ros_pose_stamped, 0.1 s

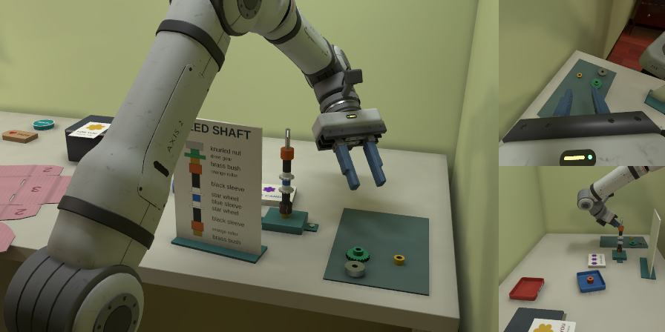R 559 -115 100, -48 -60 -64, -78 62 0, 36. Camera -267 -440 483, 77 51 -38, 56 -83 0
pose: {position: {x: 0.5587, y: -0.1148, z: 0.1004}, orientation: {x: 0.392, y: -0.817, z: 0.185, w: 0.380}}
gripper: {position: 0.0361}

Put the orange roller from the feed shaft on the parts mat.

pose: {position: {x: 0.5788, y: -0.0682, z: 0.1201}, orientation: {x: 0.442, y: -0.791, z: 0.208, w: 0.368}}
